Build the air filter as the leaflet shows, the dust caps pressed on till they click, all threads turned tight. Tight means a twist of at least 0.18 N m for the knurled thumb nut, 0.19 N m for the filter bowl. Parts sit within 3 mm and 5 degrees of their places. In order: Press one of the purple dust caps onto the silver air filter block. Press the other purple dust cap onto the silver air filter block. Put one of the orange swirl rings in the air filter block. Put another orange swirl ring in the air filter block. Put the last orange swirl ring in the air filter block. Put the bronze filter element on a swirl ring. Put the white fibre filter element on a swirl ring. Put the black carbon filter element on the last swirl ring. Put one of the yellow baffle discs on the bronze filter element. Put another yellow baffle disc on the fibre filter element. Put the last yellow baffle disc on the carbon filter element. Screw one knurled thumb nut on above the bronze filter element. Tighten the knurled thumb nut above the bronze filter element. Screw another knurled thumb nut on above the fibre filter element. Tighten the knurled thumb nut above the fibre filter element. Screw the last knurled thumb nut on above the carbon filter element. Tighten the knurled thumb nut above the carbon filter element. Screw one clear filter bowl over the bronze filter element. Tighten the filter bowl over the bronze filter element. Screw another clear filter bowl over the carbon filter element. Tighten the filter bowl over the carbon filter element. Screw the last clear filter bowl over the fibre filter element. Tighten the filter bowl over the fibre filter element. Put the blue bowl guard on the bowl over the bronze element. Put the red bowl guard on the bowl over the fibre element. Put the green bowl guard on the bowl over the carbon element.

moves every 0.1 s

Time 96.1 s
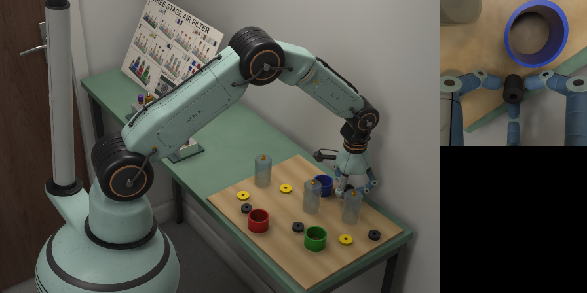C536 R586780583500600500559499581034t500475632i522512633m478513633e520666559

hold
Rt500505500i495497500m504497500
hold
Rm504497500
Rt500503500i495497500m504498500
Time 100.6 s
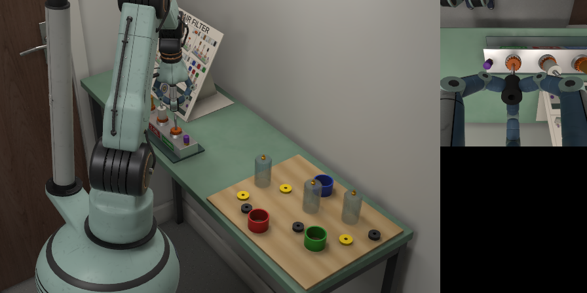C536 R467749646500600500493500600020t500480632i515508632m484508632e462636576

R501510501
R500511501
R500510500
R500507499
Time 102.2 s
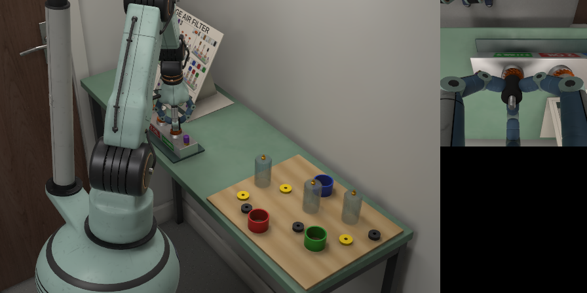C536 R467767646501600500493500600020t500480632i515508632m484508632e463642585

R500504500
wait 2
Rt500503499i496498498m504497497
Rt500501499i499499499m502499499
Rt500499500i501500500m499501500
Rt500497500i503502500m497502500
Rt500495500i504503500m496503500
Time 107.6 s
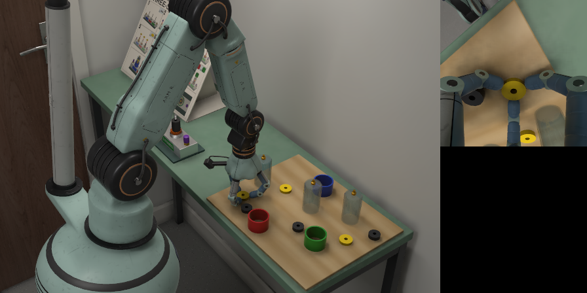C536 R516784583500600500550500587032t500477633i521512633m480512633e491641563

Rt500503500i495497500m505497500
Rt500500499i499500500m501500500
Ri497499498m503498498
Rt500502498i495497496m506497496
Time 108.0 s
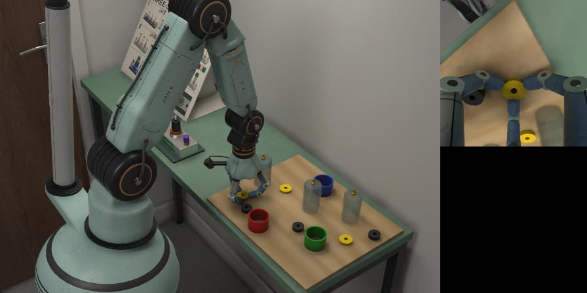C536 R516784583500600500550500587029t500477633i520511633m481511633e491641563

Rt500504497i492496495m508495495
Ri493496496
R500496500
R500490500m507497496
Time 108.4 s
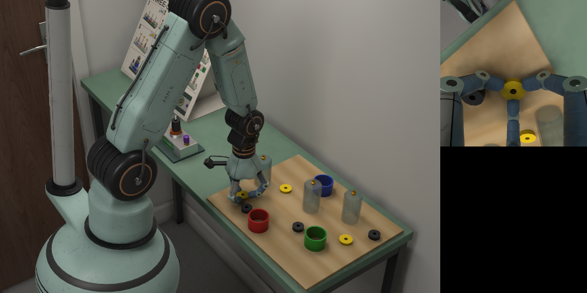C536 R516784583500600500550500587027t500478632i519510632m482510632e490640563

R500480500500499500500
R500466500500498500500
R497458504500497500500
R493454510500495500500
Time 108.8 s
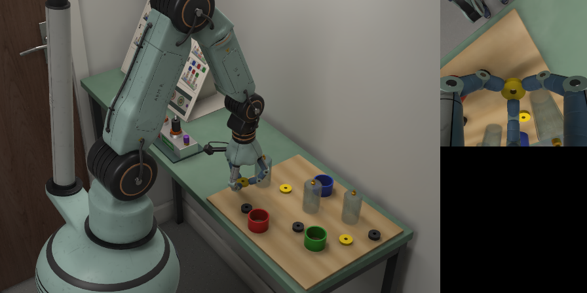C536 R516773584501600500548499588027t500478631i519510632m482510632e480633556

R487459518499494500500
R480466528499494501500
R474476536500494501500
R471486540500493501500
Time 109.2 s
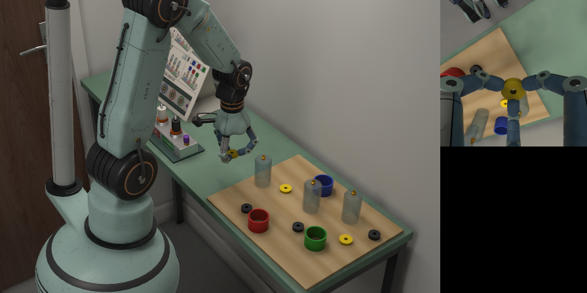C536 R507755595501600500539500592027t500478631i519510632m482510632e469628551

R470493542500493501500
R470498542500493500500
R468500543501492500500
R469501543501492501500
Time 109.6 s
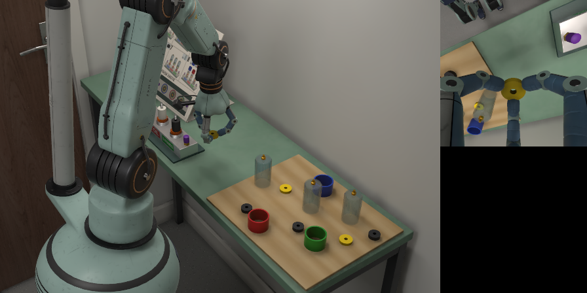C536 R494753613501600500529500596027t500478631i519510632m482510632e467629557

R469501543500492501500
R469501544501492501500t500503499m506496496
R469501543501492501500
R468501543501492501500
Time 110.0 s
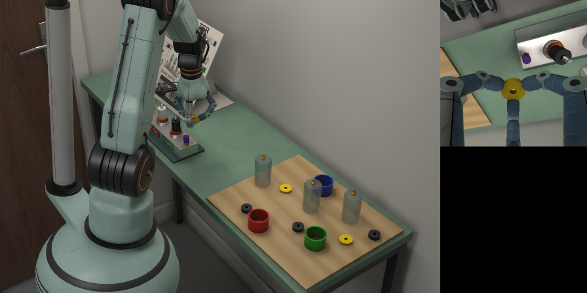C536 R480753632501600500517500599027t500477632i519510632m482510632e465633568

R468502544500492501500
R468502544501492501500
R469501543501492500500
R469500542501493500500
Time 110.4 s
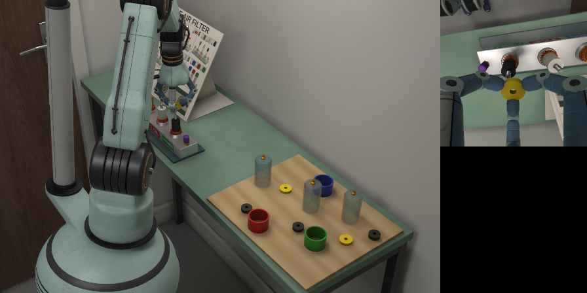C536 R466753650501600499505501600027t500477632i519510632m482509632e461639581

R469501543501494500500
R469501543501494501500
R470501542500494501500
R472501538500496500500
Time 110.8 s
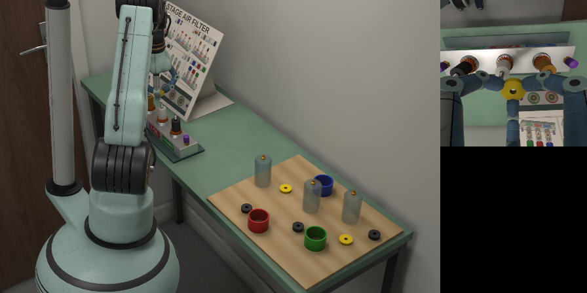C536 R453753669500600499496501600027t500477632i519510632m482509632e456648594

R477501531501497500500
R484500521
R492500511
R497500504
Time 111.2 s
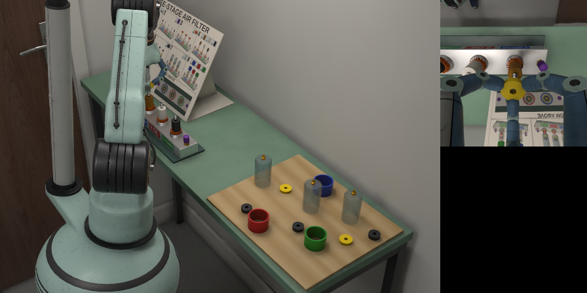C536 R445753678501600499493501600027t500477632i519510632m482509632e452654600

hold
hold
hold
R500503500
R499506500500499500500
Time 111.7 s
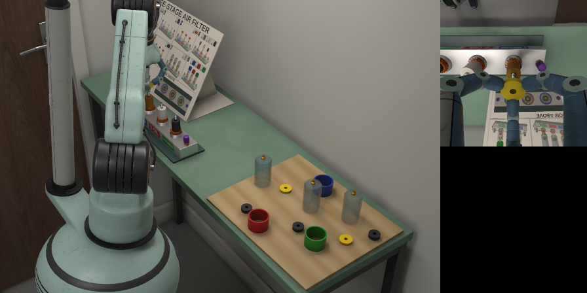C536 R445754679500600500493500600027t500477632i519510632m482509632e452654601

R499510499
R500511499
R500509500
R500507500
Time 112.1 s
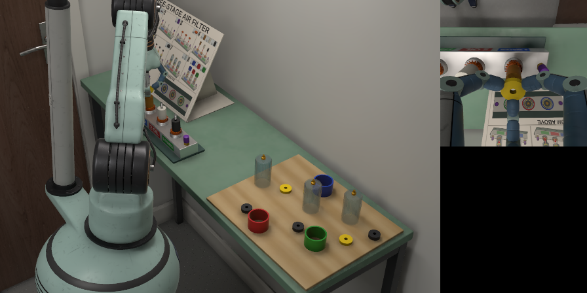C536 R445758679500600500493500600027t500477632i519510632m482509632e452656602

hold
hold
hold
R500504500
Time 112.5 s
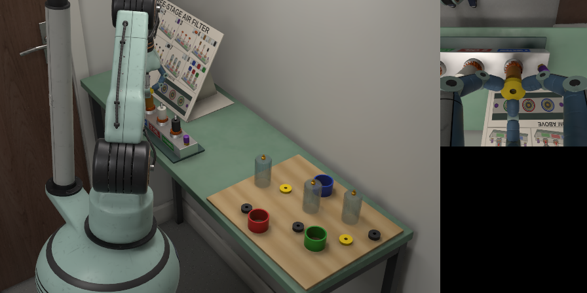C536 R445759679500600500493500600027t500477632i519510632m482509632e452656602

R500508500
R500509500
R500508500
R500505500
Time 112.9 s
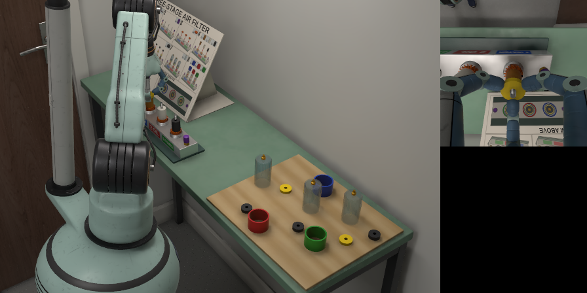C536 R445762679500600500493500600027t500477632i519510632m482509632e452657603

hold
hold
Rt500502499i497499498m503498498
Rt500500499i499500500m501500500
Rt500498500i502501500m498501500
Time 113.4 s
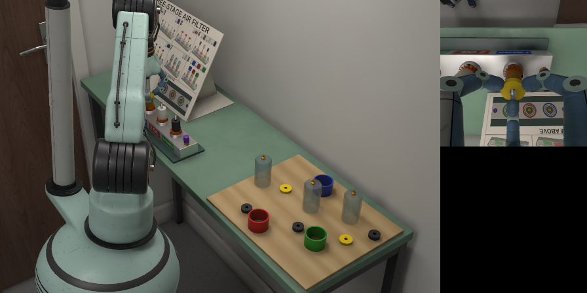C536 R445762679500600500493500600028t500477632i519510632m481510632e452657603

Rt500496500i504502500m497502500
Rt500494501i505503500m494504500
Rt500496500i505503500
Rt500498500i503502500
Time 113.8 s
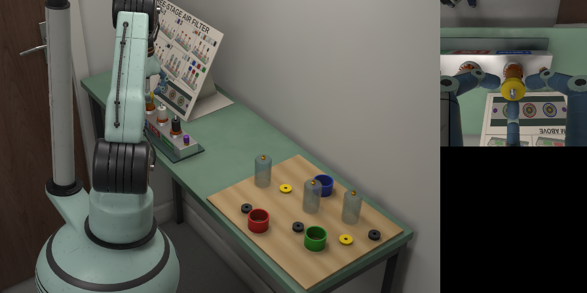C536 R445762679500600500493500600039t500471632i524513632m476513632e452657603

Rm499501500
hold
R500499500
R500495500
R500489500
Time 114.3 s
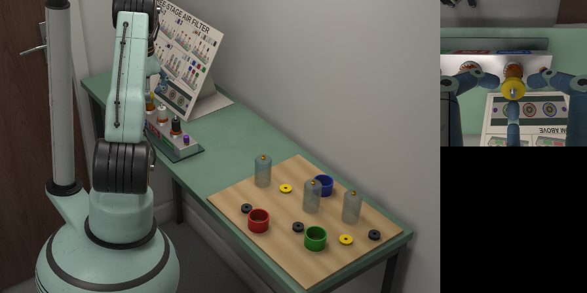C536 R445762679500600500493500600041t500471632i525514632m475514632e452657603

R503484497500499500500
R509481492500498500500
R519484484500497500500
R530490474500495500500
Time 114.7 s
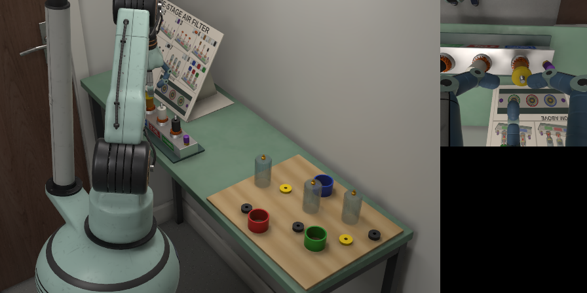C536 R448755676500600500490500600041t500471632i525514632m475514632e454652598

R538496466499493500500
R541498463499492500500
R541499463500491500500
R541500464500491500500
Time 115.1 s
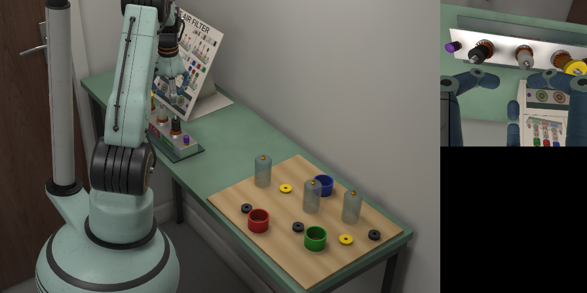C536 R466753660500600501478499598041t500471632i525514632m475514632e461643587

R542500463499490500500
R541500463499490500500
R541500463499489500500
R541500464499489500500
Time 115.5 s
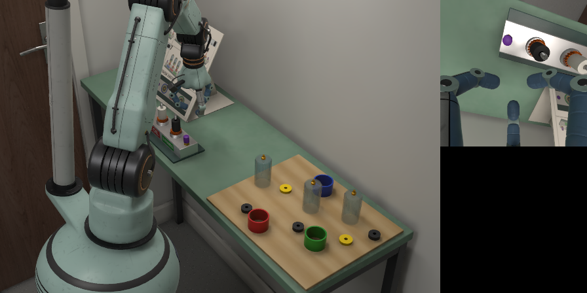C536 R482754646500600501465499594041t500471632i525514632m475514632e468638577

R542500463499489499500
R541499464500488499500
R540499464500488500500
R541500464499489500500
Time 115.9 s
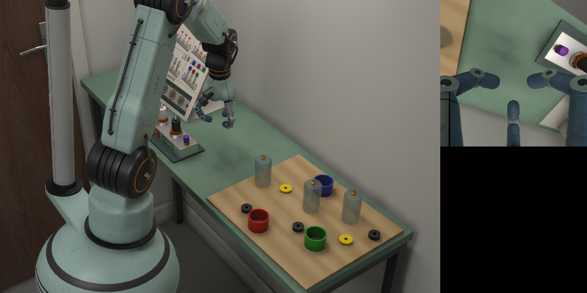C536 R500753630500600501449499586041t500471632i525514632m475514632e473635568

R542500463499489499500
R542500463500489499500
R541500463500489500500
R542501463499489500500
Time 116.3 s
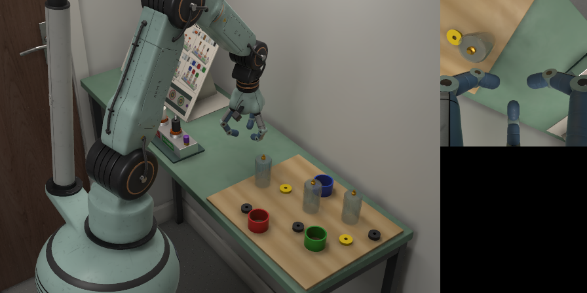C536 R521753612499600501434499575041t500471632i525514632m475514632e478634561

R542504464499489499500
R541509465499490499500
R538517467500491499500
R533527472500492499500
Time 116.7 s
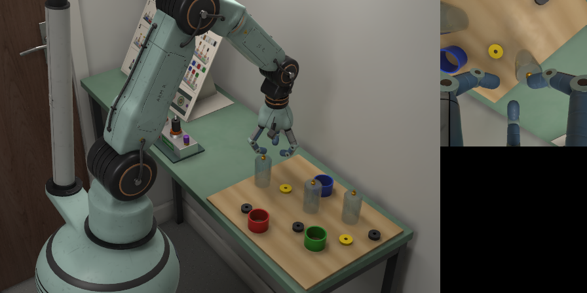C536 R538757596500600501423499564041t500471632i525514632m475514632e486636558

R524537480499493499500
R513543489499494499500
R505540496500495499500
R501529499
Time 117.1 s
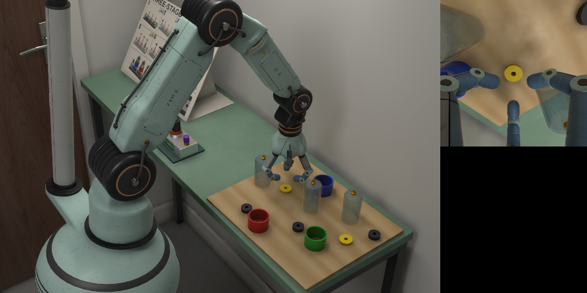C536 R545774590500600500417500556041t500471632i525514632m475514632e498644562

R500516500500499500500
hold
hold
hold
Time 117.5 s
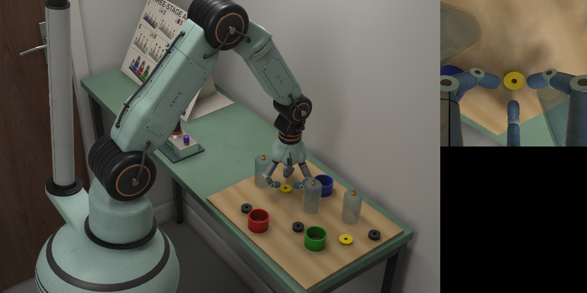C536 R545778590500600500417500556041t500471632i525514632m475514632e500647563

R500503500
R500506500
R500510500
R499512500
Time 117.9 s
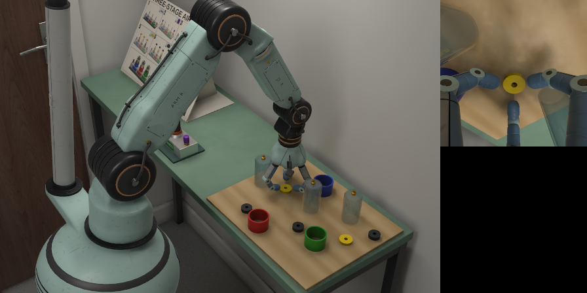C536 R545781590500600500417500556041t500471632i525514632m475514632e501648564

R499511500
R500508500
R500504500500500499500
hold
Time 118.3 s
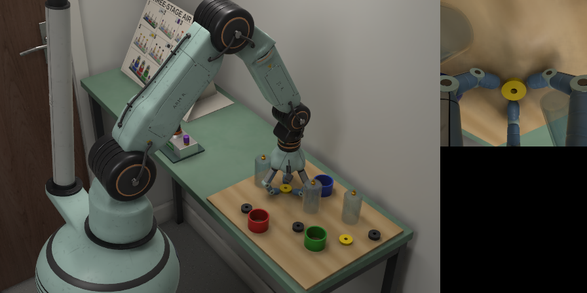C536 R545784590500600500417500556041t500471632i525514632m475514632e503650565

hold
hold
Rt500506500i496498500m504498500
hold
Ri496498500m504498500
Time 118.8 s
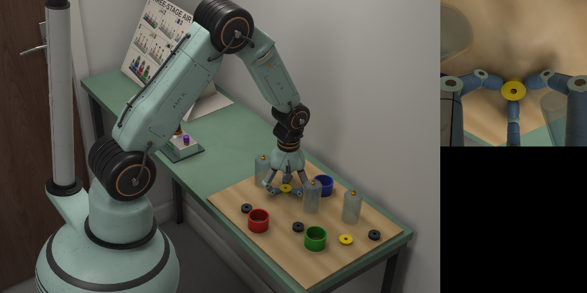C536 R545784590501600500417500556033t500476632i522512632m478512632e503650565

Rt500503500i496498500m504498500
Ri496498500m504498500
Rt500502500i496498500m504498500
Rt500499500i499500500m501500500
Rt500501499i497499498m503498498
Rt500503498i494497496m506497496
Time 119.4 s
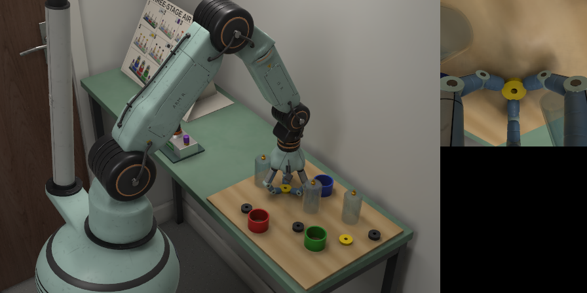C536 R545784590501600500417500556029t500477632i520511633m481511633e503650565

Rt500504498i493496496m507496496
R500496500
R500489500m506497497
R500477500500502500500
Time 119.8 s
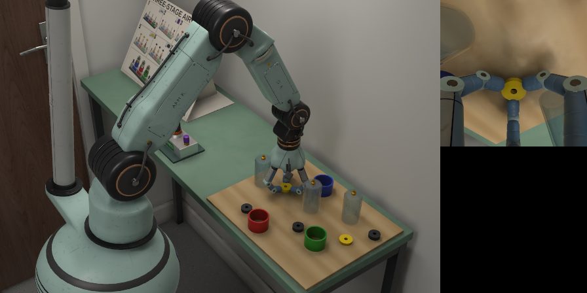C536 R545782590501600500417500556027t500478632i519510632m481510632e502648564

R500464500500504500500
R496455504500506500500
R488453509500508501500
R479457517499509501500
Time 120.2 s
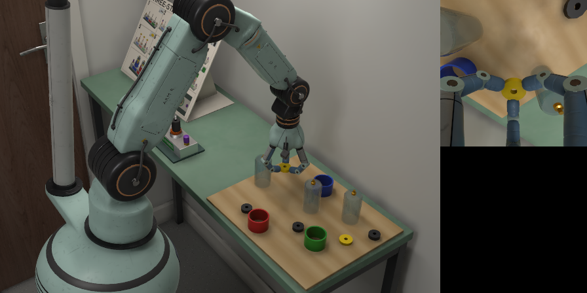C536 R543764592501600501422500563027t500478632i519510632m481510632e491639559

R470467525499510500500
R463478531500511500500
R459488533500512501500
R458495534500512501500
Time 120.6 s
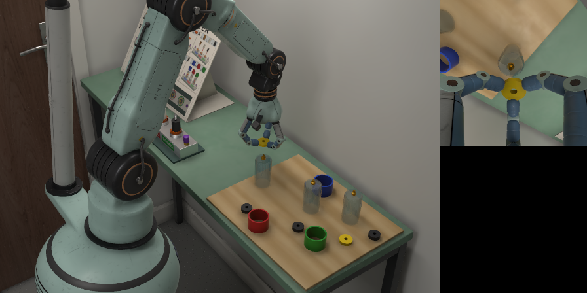C536 R527753604501600500434501575027t500478632i519510632m481510632e480634559

R458499535500512501500
R457500535500513501500
R457501534501513501500
R457501535501513500500
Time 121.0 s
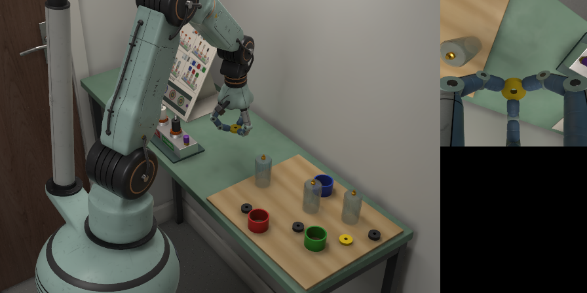C536 R509753619501600500449501586027t500478632i519510632m481510632e474633564

R457501535500513500500
R456501536500514501500
R457501536501513501500
R457501536501512501500
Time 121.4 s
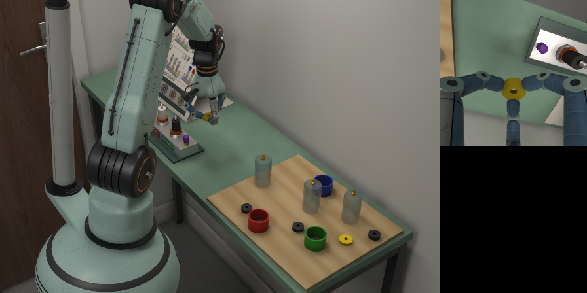C536 R492753633501600499465501594027t500478632i519510632m481510632e469635571

R457501535501512501500
R458501535501511500500
R457501536501510500500
R458501534500509501500
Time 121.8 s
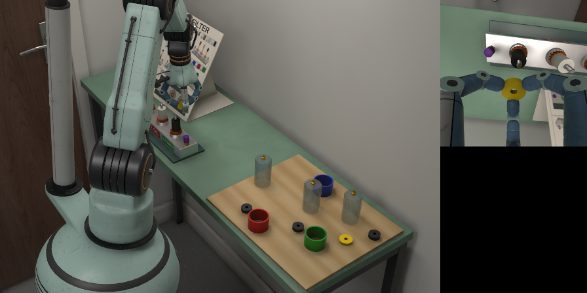C536 R471753650501600500484500599027t500478632i519510632m481510632e463639580

R460501532500507501500
R467501527501505501500
R478501519501503500500
R488500510501502500500
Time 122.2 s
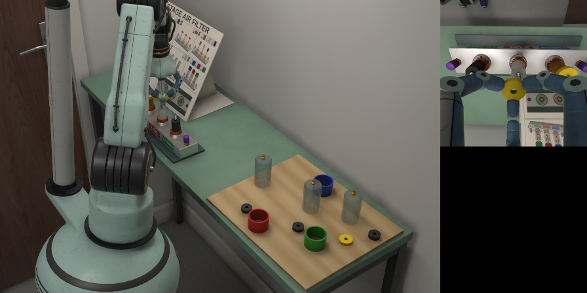C536 R457753661501600500492501600027t500478632i519510632m481510632e458644589

hold
hold
hold
hold
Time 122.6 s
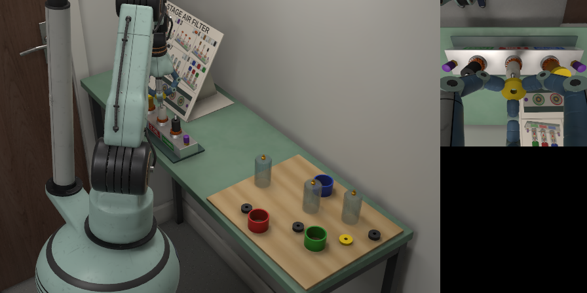C536 R456753662501600500493500600027t500478632i519510632m481510632e457644589

R501504500500500501500
R501507500
R501510499
R501511499
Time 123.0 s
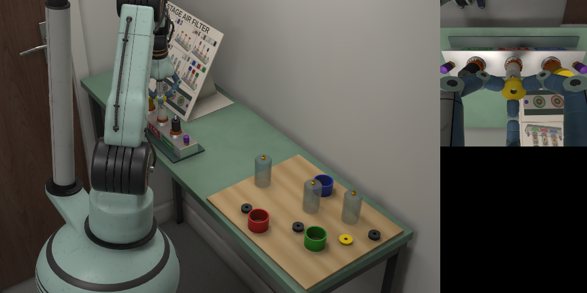C536 R456756662500600500493500600027t500478632i519510632m481510632e458645590

R500509500
R500507500
hold
hold
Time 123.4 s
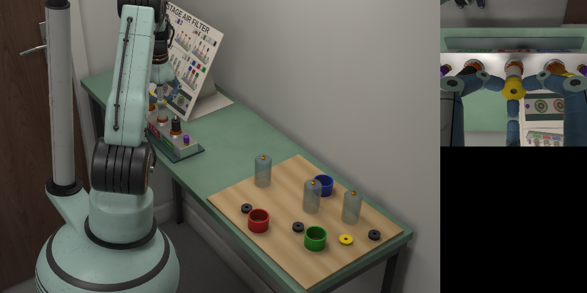C536 R456759662500600500493500600027t500478632i519510632m481510632e458646591

hold
R500504500
R500508500
R500509500
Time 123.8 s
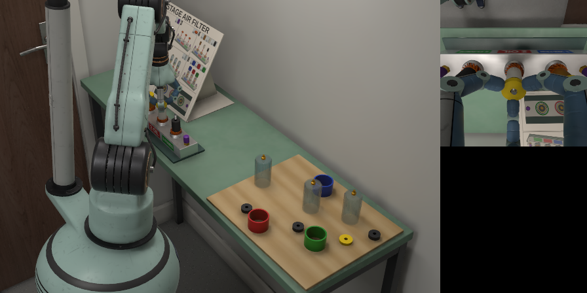C536 R456761662500600500493500600027t500478632i519510632m481510632e458646592

R500508501
hold
R500501500
hold
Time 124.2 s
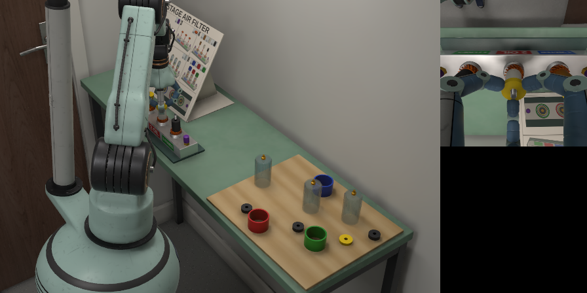C536 R456763662500600500493500600027t500478632i519510632m481510632e458647593

hold
Rt500503498i496497498m504498498
Rt500501499i498499499m502499499
Rt500499500i501500500m499500500
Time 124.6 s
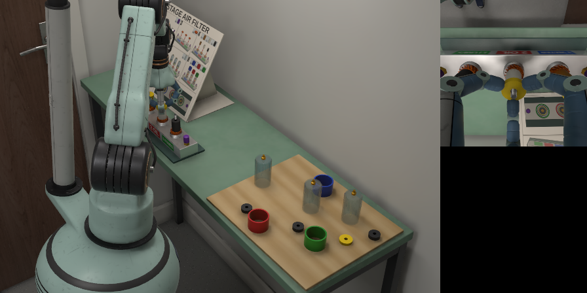C536 R456763662500600500493500600028t500478632i520510632m481510632e458647593

Rt500497500i502502500m497502500
Rt500495501i504503500m496503500
Rt500494501i505504500m495504500
Rt500496500i503503500
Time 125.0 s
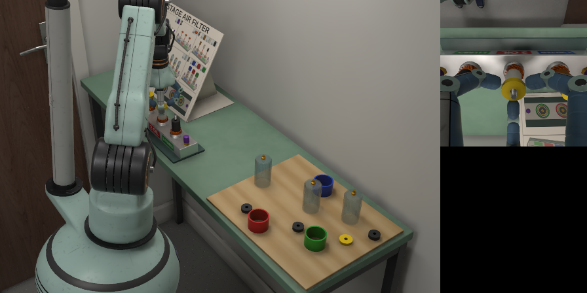C536 R456763662500600500493500600038t500472633i524513632m477513632e458647593

hold
Rm499501501
hold
Rt500500501
hold
R500499500
R500494500
R501487499
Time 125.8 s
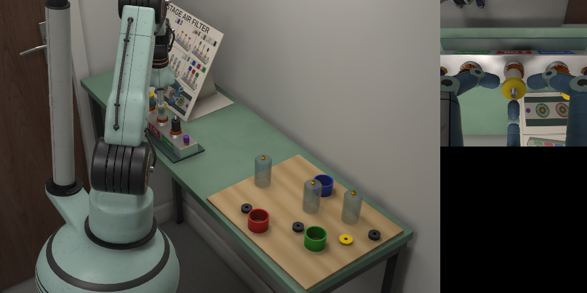C536 R456762662500600500493500600041t500471633i524514632m475515633e458647592

R504482496
R509481491
R519487481
R529493471
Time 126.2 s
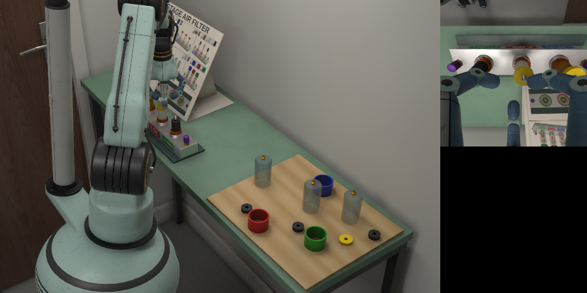C536 R461755658500600500493500600041t500471633i524514632m475515633e460642586

R535497465
R537498462
R538499462499501500500
R537500463
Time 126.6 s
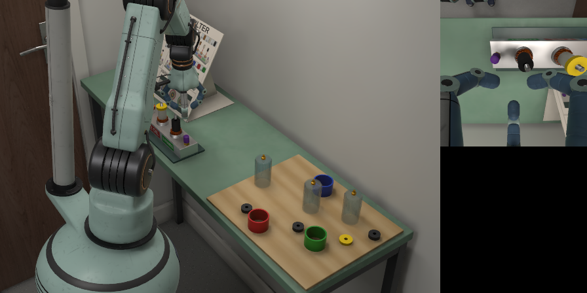C536 R477754642499600501493499600041t500471633i524514632m475515633e465636575

R537500462
R538500462
R538500462499501499500
R537500463
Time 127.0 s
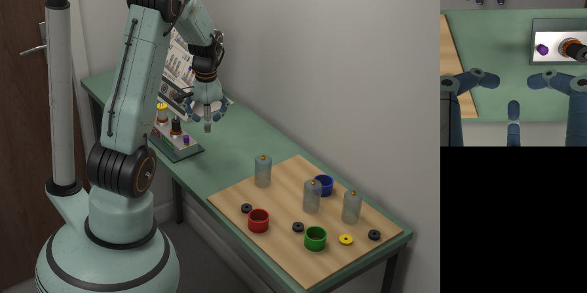C536 R493754625500600500494500600041t500471633i524514632m475515633e469633566

R537499463500501499500
R537499463
R538500462499501500500
R538500463499501500500
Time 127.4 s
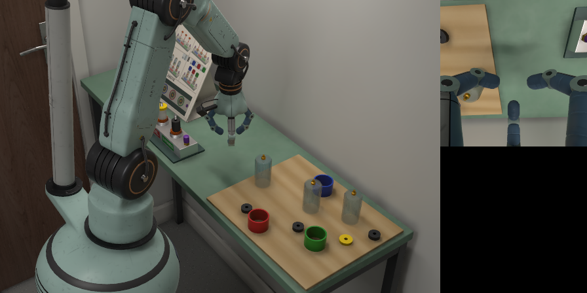C536 R509754609500600501495499600041t500471633i524514632m475515633e473631558

R538500463
R537500464
R538500463499501499500
R539500462
